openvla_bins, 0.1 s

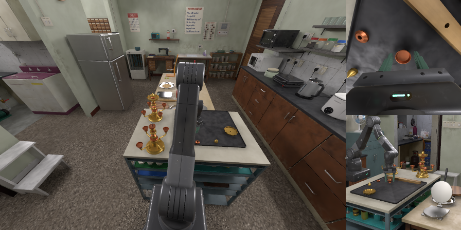R 167 112 916, 0 79 61, -59 -50 63, 57. Base. Camera 679, 0 -79 -61

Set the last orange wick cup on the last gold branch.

128 128 128 128 129 128 40 128 128 128
